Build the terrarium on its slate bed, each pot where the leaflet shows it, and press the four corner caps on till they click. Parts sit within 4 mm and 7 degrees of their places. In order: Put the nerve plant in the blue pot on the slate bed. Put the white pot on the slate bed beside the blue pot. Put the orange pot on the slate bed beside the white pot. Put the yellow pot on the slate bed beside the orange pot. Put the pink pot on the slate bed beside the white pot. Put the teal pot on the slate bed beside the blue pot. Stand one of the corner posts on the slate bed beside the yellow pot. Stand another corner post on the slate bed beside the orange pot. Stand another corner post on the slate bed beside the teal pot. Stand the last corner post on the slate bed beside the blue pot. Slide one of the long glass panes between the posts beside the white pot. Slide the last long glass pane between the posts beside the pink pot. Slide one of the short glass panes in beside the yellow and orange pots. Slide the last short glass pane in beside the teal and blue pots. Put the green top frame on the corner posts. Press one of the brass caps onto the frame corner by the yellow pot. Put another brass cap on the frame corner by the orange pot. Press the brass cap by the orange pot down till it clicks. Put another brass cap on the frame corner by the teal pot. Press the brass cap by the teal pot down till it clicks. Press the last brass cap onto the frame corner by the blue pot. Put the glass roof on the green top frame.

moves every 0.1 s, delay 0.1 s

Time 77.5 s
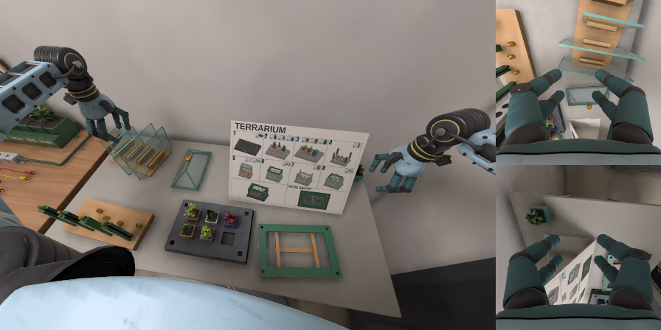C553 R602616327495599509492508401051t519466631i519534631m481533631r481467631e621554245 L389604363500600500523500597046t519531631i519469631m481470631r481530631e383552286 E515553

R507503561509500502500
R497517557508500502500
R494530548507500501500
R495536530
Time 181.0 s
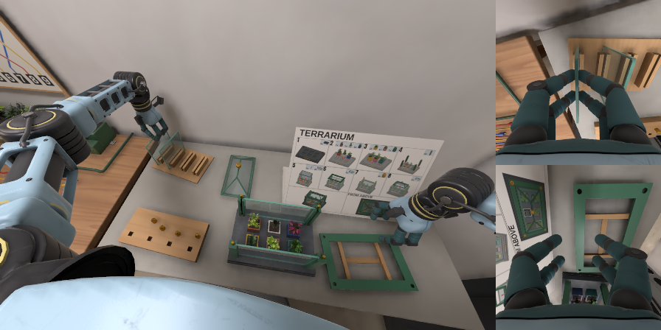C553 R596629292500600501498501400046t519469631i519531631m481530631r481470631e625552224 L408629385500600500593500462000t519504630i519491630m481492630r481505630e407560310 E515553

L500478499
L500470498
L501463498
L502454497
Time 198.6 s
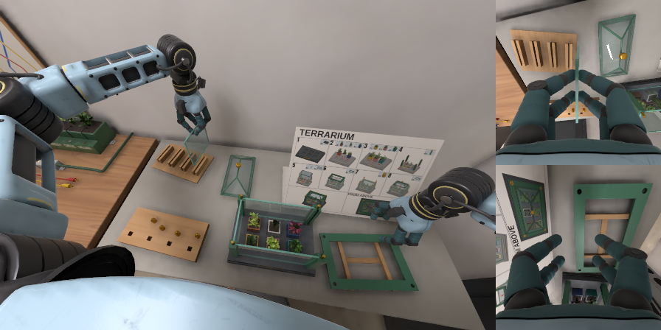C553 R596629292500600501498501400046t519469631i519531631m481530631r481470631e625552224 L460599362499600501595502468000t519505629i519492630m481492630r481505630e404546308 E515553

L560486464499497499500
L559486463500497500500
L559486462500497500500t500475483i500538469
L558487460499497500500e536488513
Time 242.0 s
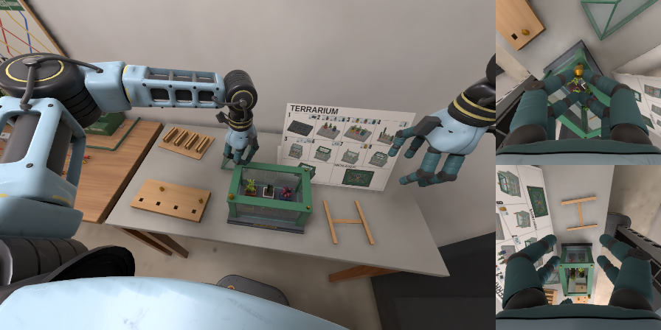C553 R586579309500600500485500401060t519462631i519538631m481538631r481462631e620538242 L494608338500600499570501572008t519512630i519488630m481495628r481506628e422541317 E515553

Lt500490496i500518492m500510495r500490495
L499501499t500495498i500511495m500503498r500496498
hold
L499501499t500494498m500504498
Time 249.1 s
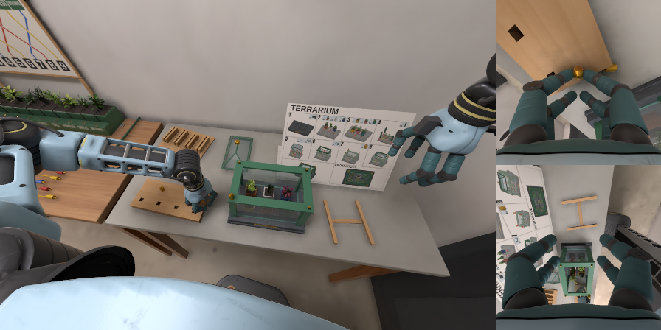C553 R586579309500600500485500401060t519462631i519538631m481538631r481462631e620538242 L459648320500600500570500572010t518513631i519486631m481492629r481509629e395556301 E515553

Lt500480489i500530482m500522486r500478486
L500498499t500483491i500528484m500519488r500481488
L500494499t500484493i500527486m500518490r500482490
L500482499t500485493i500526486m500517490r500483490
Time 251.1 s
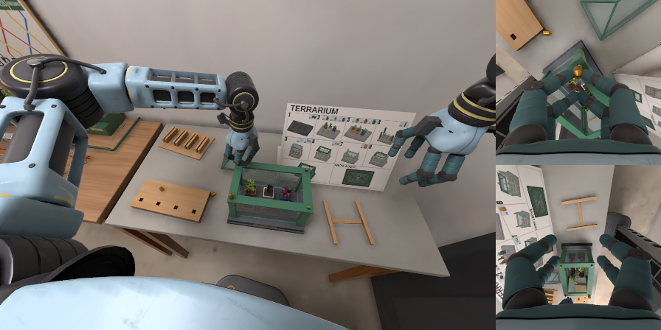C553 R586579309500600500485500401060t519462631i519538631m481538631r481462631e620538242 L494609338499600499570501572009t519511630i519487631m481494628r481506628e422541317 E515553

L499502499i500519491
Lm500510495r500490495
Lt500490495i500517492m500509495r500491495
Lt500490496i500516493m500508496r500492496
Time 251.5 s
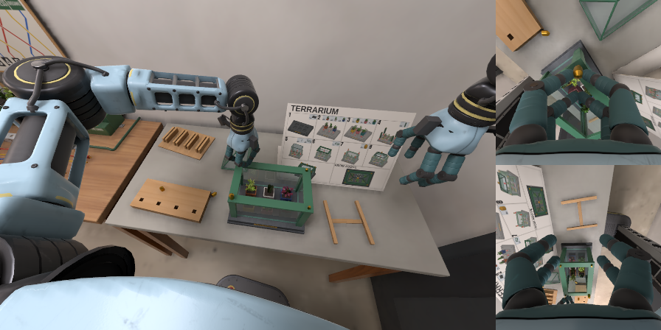C553 R586579309500600500485500401060t519462631i519538631m481538631r481462631e620538242 L495611339500600500570500572009t519512631i519487631m481494629r481506629e423542317 E515553

L499500499t500491496
Li501517493
hold
Lt500489496i501518492m500509495r500491495
hold
L499502499
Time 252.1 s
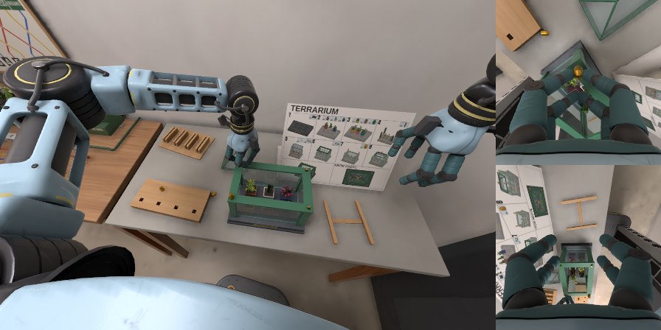C553 R586579309500600500485500401060t519462631i519538631m481538631r481462631e620538242 L495611339500600500570500572009t519512631i519487631m481494628r481506628e423542317 E515553

L500504499
L500505499
L499504499t500490496i501517492m500509496r500491496
L499502499
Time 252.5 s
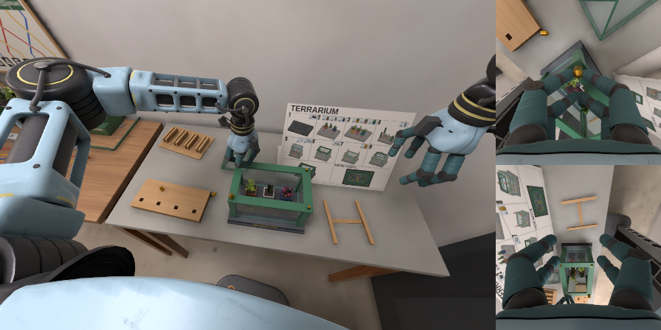C553 R586579309500600500485500401060t519462631i519538631m481538631r481462631e620538242 L495612339500600500570500572009t519512631i519487631m481494628r481506628e423543317 E515553

L499501499
hold
L499501499i501516493m500508496r500492496
hold
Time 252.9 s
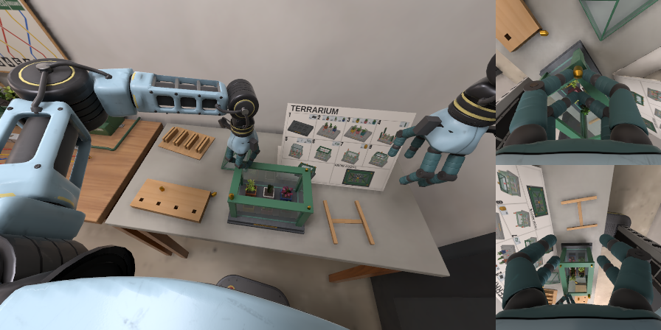C553 R586579309500600500485500401060t519462631i519538631m481538631r481462631e620538242 L495613339500600500570500572009t519512631i519487631m481494628r481506628e423543317 E515553

hold
hold
L499503499t500491496i501516493
L499507499i501516493
L499510499i501516493
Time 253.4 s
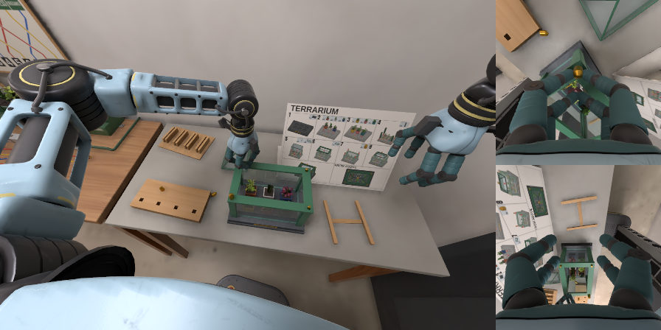C553 R586579309500600500485500401060t519462631i519538631m481538631r481462631e620538242 L495614339500600500570500572009t519512631i519487631m481494628r481506628e423543317 E515553

L499510499t500490496i501517492
L499510499t500489496i501519492m500510495r500490495
Lt500487495i501521490m500513493r500487493
L499500500t500486495i501521490m500514493r500486493
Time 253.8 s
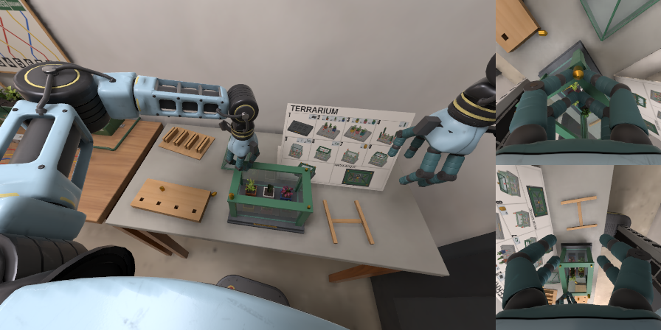C553 R586579309500600500485500401060t519462631i519538631m481538631r481462631e620538243 L495616339500600501570500572008t519512630i519488630m481494628r481506628e423544318 E515553

L498495500i501521490
L499494500i501521490
L499494499t500488495i501520491m500512494r500488494
L499495498t500491496i501515493m500508496r500492496
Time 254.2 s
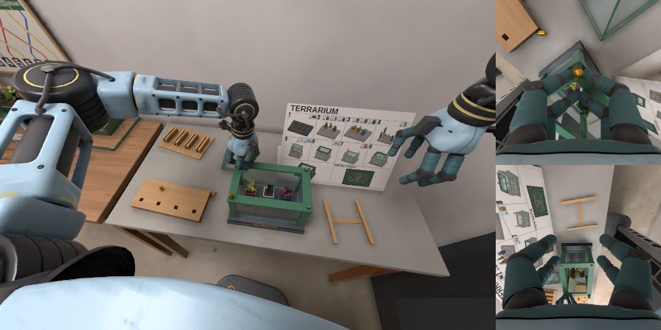C553 R586579309500600500485500401060t519462631i519538631m481538631r481462631e620538242 L495615339500600500570500572007t518511631i519488630m481495628r481506628e423544317 E515553

Lt500497499i501505498m500504498r500496498
Lt500499500i500502500m500504499r500496499
L497499501t501500500i500500501m500503499r500497499
Li500499501m500502500r500498500
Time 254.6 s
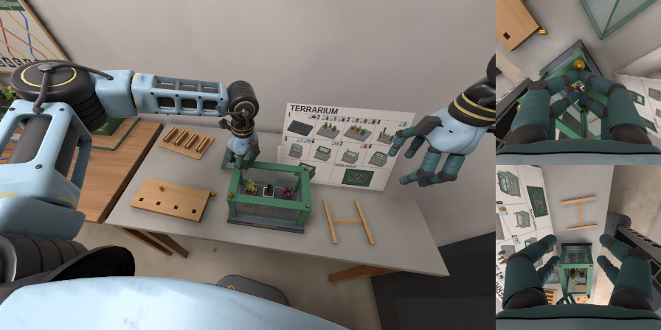C553 R586579309500600500485500401060t519462631i519538631m481538631r481462631e620538242 L495614339500600500570500572000t518506629i519495628m481494629r481506629e423543318 E515553

Lt500501500i500499501m500501500r500499500
L498500500i500498501m500499500r500501500
Lt500500501i500497501m500499500r500501500
Lt500500501
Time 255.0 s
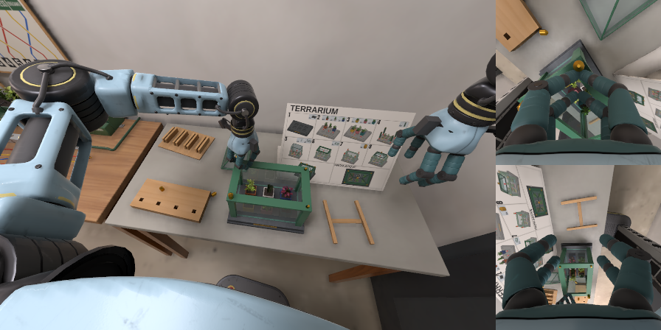C553 R586579309500600500485500401060t519462631i519538631m481538631r481462631e620538242 L495614339500600500570500572000t518508629i519494629m481493630r481507630e423543317 E515553

Lt500501501i500497501m500499501r500501501
L499501499m500498501r500502501
L499502499
hold
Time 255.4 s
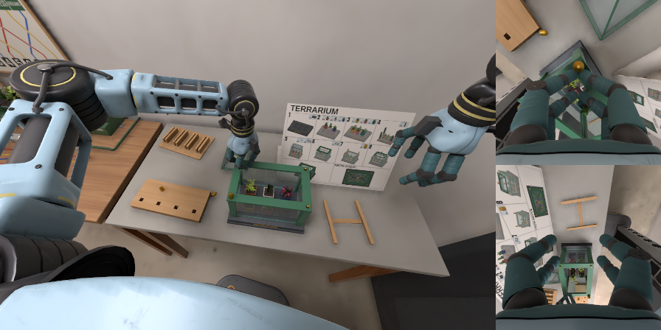C553 R586579309500600500485500401060t519462631i519538631m481538631r481462631e620538242 L495614339500600500570500572001t518508630i519491630m481491630r481509630e423543317 E515553

L499503499i500499501
L500503498
L500503498
L500503498
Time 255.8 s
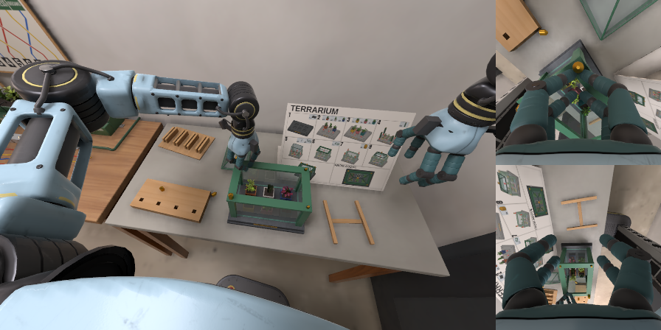C553 R586579309500600500485500401060t519462631i519538631m481538631r481462631e620538242 L495614339500600500570500572004t518509631i519489631m481491630r481510630e423544317 E515553

L500502498
hold
hold
hold
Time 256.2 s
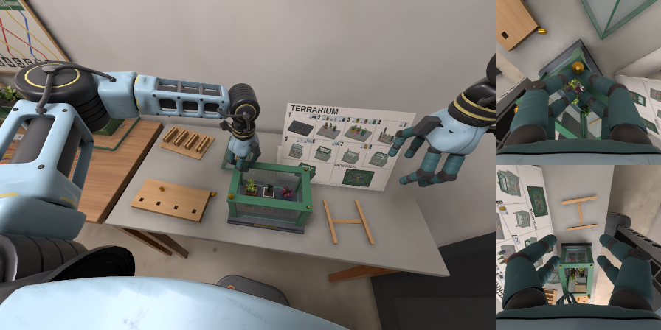C553 R586579309500600500485500401060t519462631i519538631m481538631r481462631e620538242 L496615338500600500570500572004t518509631i519489631m481491630r481510630e423544317 E515553

L499500499
hold
Lt500502500i500498500m500498500r500502500
Lt500505500i500495500m500495500r500505500
Lt500512500i500488500m500489500r500511500
Li500490500m500490500
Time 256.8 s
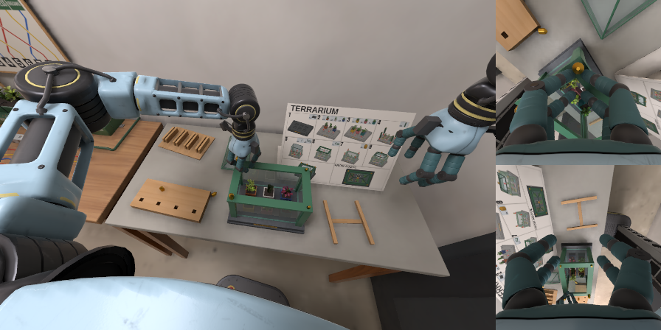C553 R586579309500600500485500401060t519462631i519538631m481538631r481462631e620538242 L496615338500600500570500572011t518513631i519486631m481488631r481513630e423544317 E515553

Li500494500r500507500
hold
Lm500498500
hold
Lr500501500
hold
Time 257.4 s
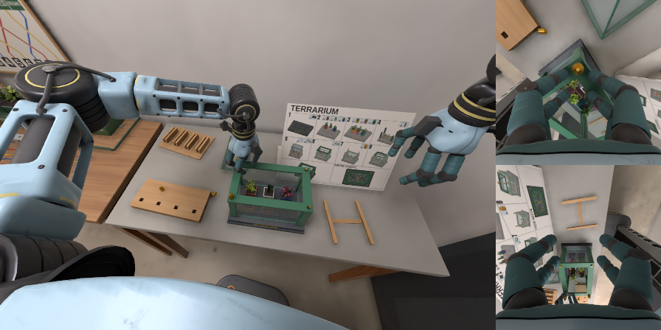C553 R586579309500600500485500401060t519462631i519538631m481538631r481462631e620538242 L496615338500600500570500572027t518522631i519478631m481478631r481521631e423544317 E515553

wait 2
L499499500
L498499501
L497498501
L496497502
L496497502
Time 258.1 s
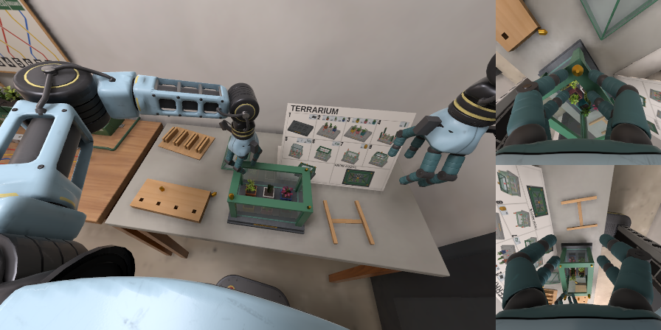C553 R586579309500600500485500401060t519462631i519538631m481538631r481462631e620538242 L495615339500600500570500572027t518522631i519478631m481478631r481522631e423544317 E515553

L496497502
hold
L498498500
L498499500
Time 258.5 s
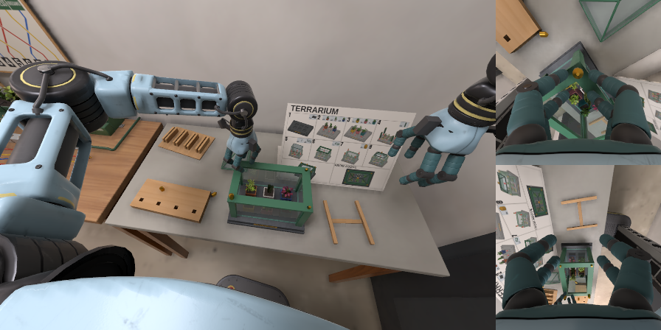C553 R586579309500600500485500401060t519462631i519538631m481538631r481462631e620538242 L494614339500600500570500572027t518522631i519478631m481478631r481522631e422544317 E515553

hold
hold
L499499499
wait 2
L498495500t500496500i500505500m500504500r500496500
L498491500
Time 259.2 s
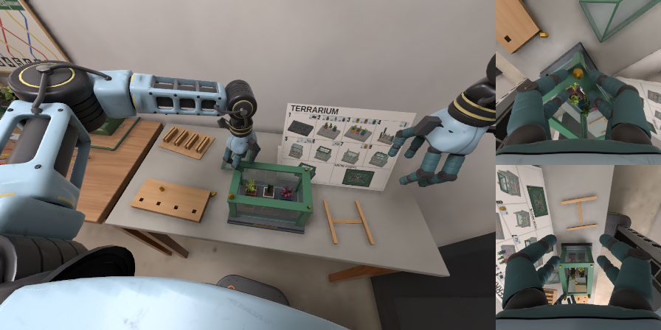C553 R586579309500600500485500401060t519462631i519538631m481538631r481462631e620538242 L494614340500600500570500572027t518522631i519478631m481478631r481522631e422544317 E515553

L497488500t500496500i500505500
L497488500t500496500i500505500m500504500r500496500
Lt500496500i500505500m500504500r500496500
Lt500496500i500505500
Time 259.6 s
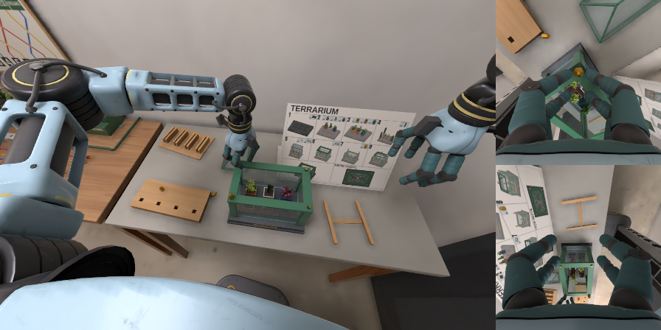C553 R586579309500600500485500401060t519462631i519538631m481538631r481462631e620538242 L493611340500600500570500572017t518517631i519484631m481482631r481518631e421542317 E515553

Lt500496500i500505500m500504500r500496500
Lt500496500i500505500m500504500r500496500
Lt500496500i500505500
Lt500496500i500505500m500504500r500496500
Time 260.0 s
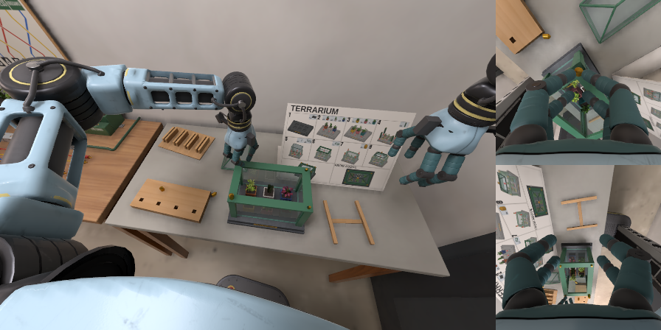C553 R586579309500600500485500401060t519462631i519538631m481538631r481462631e620538242 L493610340500600500570500572006t518512631i519490631m481487631r481513631e421542316 E515553

Lt500496500i500505500m500504500r500496500
Lt500496500r500496500
Lt500496500m500504501r500496501
Lm500504501r500496501
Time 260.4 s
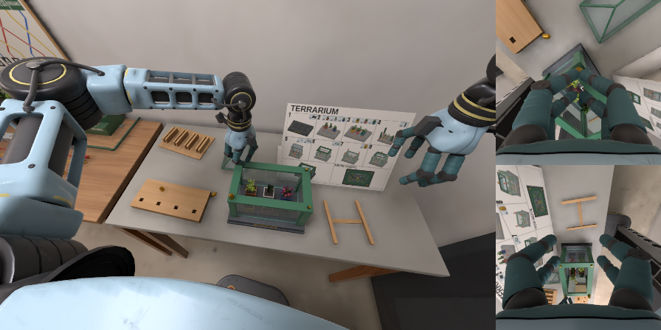C553 R586579309500600500485500401060t519462631i519538631m481538631r481462631e620538242 L493610340500600500570500572000t518508631i519494632m481491631r481509631e421542316 E515553

Lt501500500m500502500r500498500
Lt500495497i500510495m500507496r500493496
hold
Lt500493498m500508496r500492496
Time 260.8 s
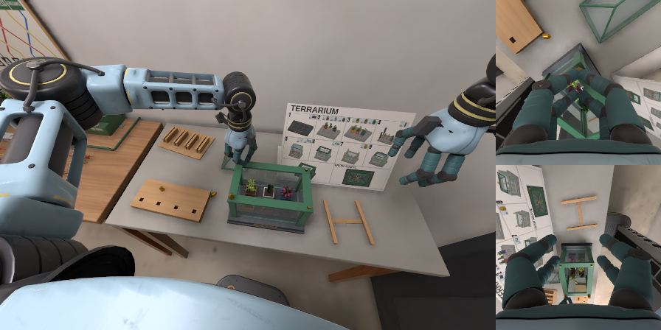C553 R586579309500600500485500401060t519462631i519538631m481538631r481462631e620538242 L493610340500600500570500572000t519506631i519495632m481493632r481507632e421542316 E515553

L500501499t500492497i500511495m500509496r500491496
L500502499i500512494m500510495r500490495
L500502498t500491496i500513494m500511495r500489495
L500502498t500493497i500511495m500507497r500493497
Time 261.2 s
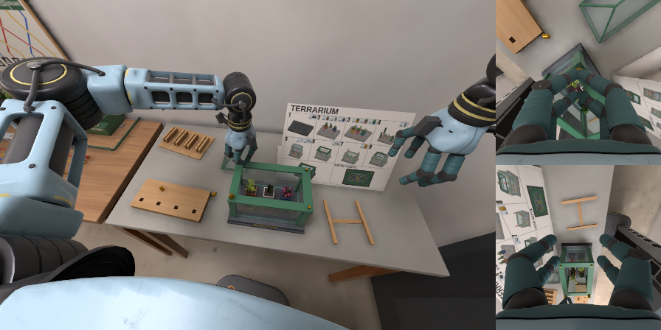C553 R586579309500600500485500401060t519462631i519538631m481538631r481462631e620538242 L493610340500600500570500572000t518505631i519494632m481494630r481506630e421542317 E515553

L501502497
L501502497
L502502497m500508497r500492497
Lm500507497r500493497
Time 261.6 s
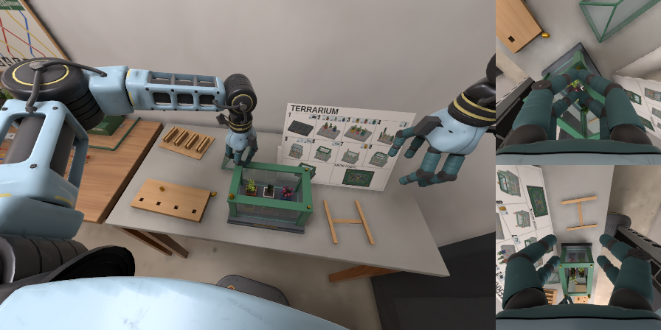C553 R586579309500600500485500401060t519462631i519538631m481538631r481462631e620538242 L494611340500600500570500572000t518505631i519494632m481494630r481506630e422542317 E515553

L501501497
hold
hold
hold
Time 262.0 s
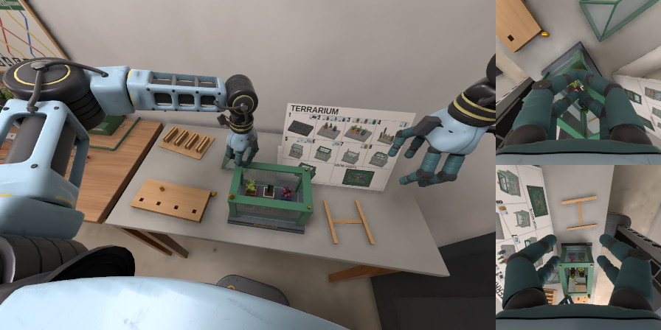C553 R586579309500600500485500401060t519462631i519538631m481538631r481462631e620538242 L494611339500600500570500572000t518505631i519495631m481494631r481506631e422542317 E515553

L500503498
L500504498
L499505499
L499505499
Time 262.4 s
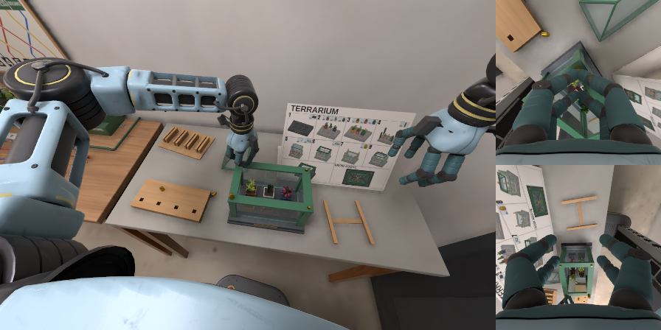C553 R586579309500600500485500401060t519462631i519538631m481538631r481462631e620538242 L495611339500600501570500572000t519505631i519495631m481494631r481506631e422543317 E515553

L499506499
hold
hold
hold
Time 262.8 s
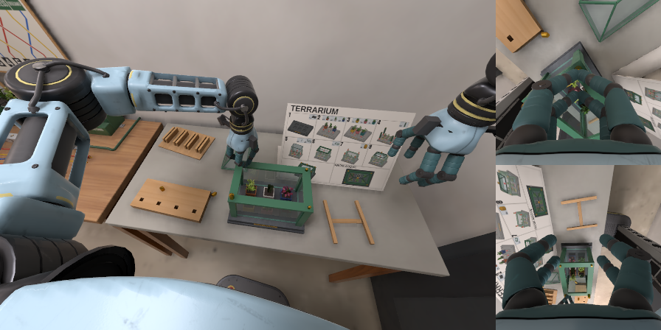C553 R586579309500600500485500401060t519462631i519538631m481538631r481462631e620538243 L494611340500600501570500572000t519505631i519495631m481494631r481506631e422543317 E515553

hold
L500507498
L500509498
L500510498
L499511498
hold
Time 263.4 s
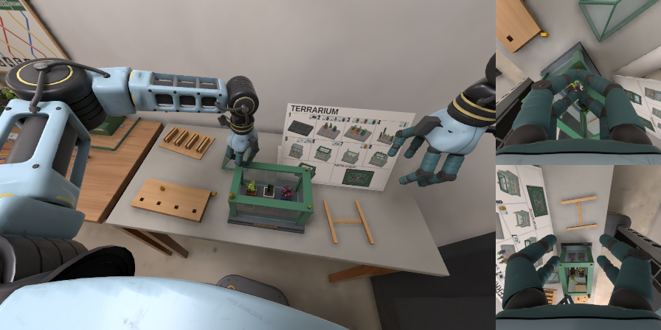C553 R586579309500600500485500401060t519462631i519538631m481538631r481462631e620538243 L495611340499600502570499572000t519505631i519495631m481494631r481506631e423543318 E515553

L500511498
L500512498
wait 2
L499506498t500496498i500509497m500505497r500495497
L499501498t500504500i500499499m500497499r500503499
L499499498t500513500i500488500m500488500r500512500
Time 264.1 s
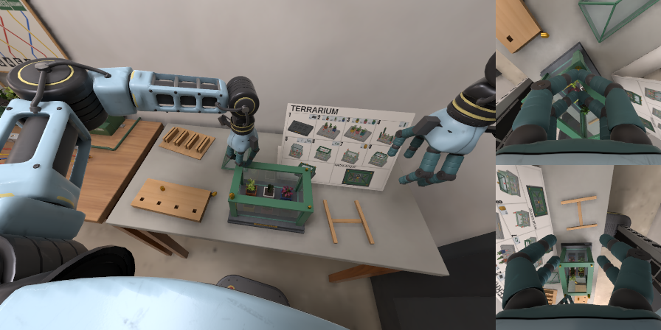C553 R586579310500600500485500401060t519462631i519538631m481538631r481462631e620538243 L495611340499600502570499572000t519505630i519495631m481494631r481506631e423543318 E515553

L500498498t500516501i500484501m500486501r500514501
L500496498t500513501i500484501
L499497498t500506500i500492500
L499501498t500501500
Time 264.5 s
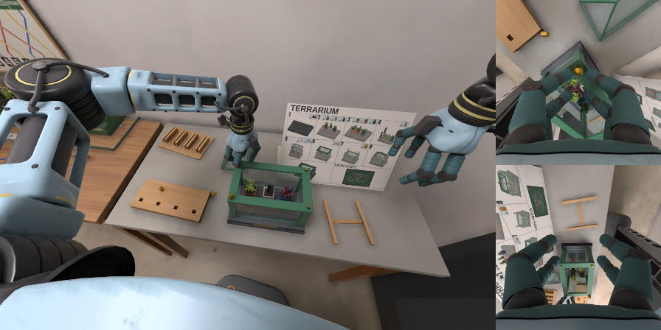C553 R586579309500600500485500401060t519462631i519538631m481538631r481462631e620538242 L495611339500600500570500572022t519520631i519482631m481482631r481518631e422543317 E515553

L499506499
L500509499r500501500e503500501
L500510499
L500509498
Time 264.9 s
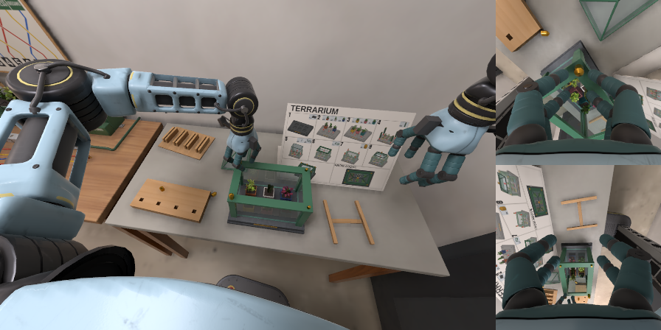C553 R586579309500600500485500401060t519462631i519538631m481538631r481462631e620538242 L495612339500600500570500572026t519521631i519479631m481479631r481521631e422543317 E515553

L499509498
L499509498
L499508498
L499506498
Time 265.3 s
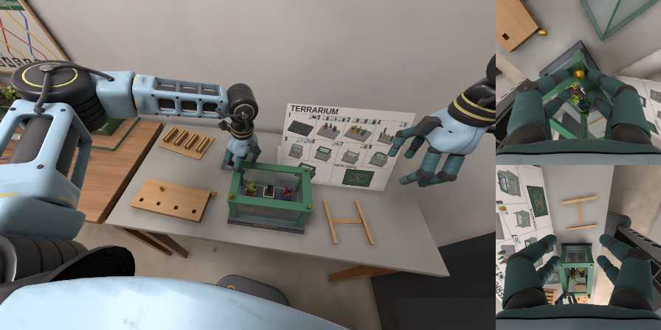C553 R586579309500600500485500401060t519462631i519538631m481538631r481462631e620538242 L495616339500600500570500572026t519521631i519479631m481479631r481521631e423544317 E515553

hold
L499506499i500500501
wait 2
L499500500t500495500i500510501m500505500r500490501
L499496500
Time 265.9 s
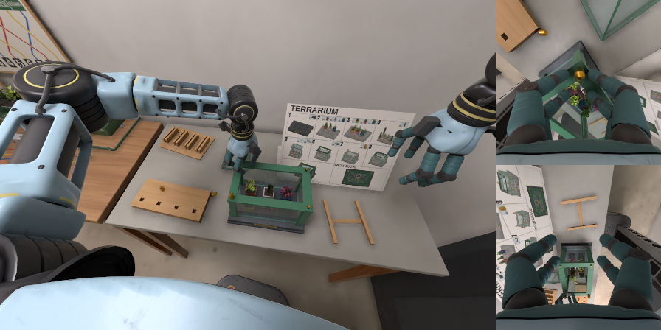C553 R586579309500600500485500401060t519462631i519538631m481538631r481462631e620538243 L495616339500600501570500572026t519521631i519479631m481479631r481521631e423544318 E515553

L499496500t500495500i500505500m500505500r500495500
Lt500495500i500504500m500505500r500495500
L499497499t500495500i500501500m500505500
Lt500492496i500516493m500513494r500485493
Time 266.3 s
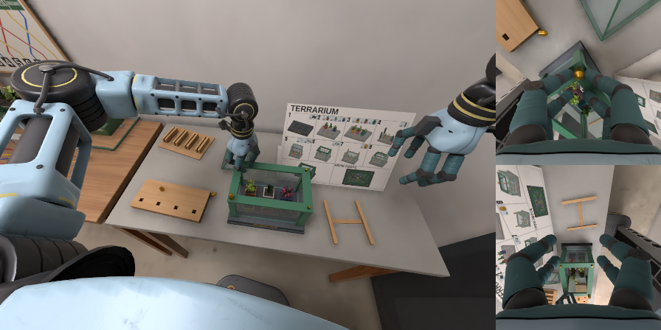C553 R586579309500600500485500401060t519462631i519538631m481538631r481462631e620538242 L495615339500600500570500572014t519516631i519486632m481484631r481514631e423544317 E515553

Lt500484491i500529484m500524486r500474485
L500498499t500484491i500530483m500523486r500476485
L500497499i500527485m500518490r500482489
L499495499t500482492i500529484m500520489r500480488
